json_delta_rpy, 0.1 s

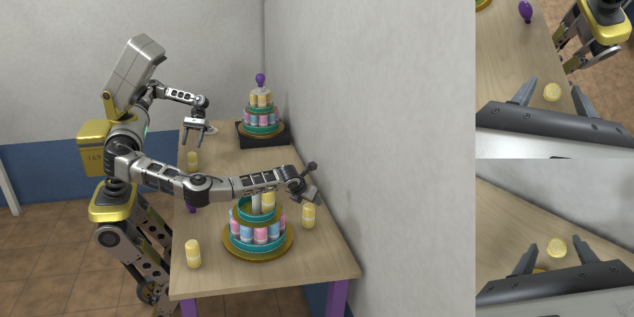R 687 -240 929, 48 44 -76, 68 -74 0, 68. L 262 256 947, -31 -57 -76, -88 48 0, 68. Base. Camera 351 -1297 1707, 7 87 -48, 99 -11 -5

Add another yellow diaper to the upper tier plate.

{"left": {"position": {"x": -0.1, "y": 0.7, "z": -5.8}, "rotation": {"roll": -0.2, "pitch": 0.3, "yaw": -0.4}}}
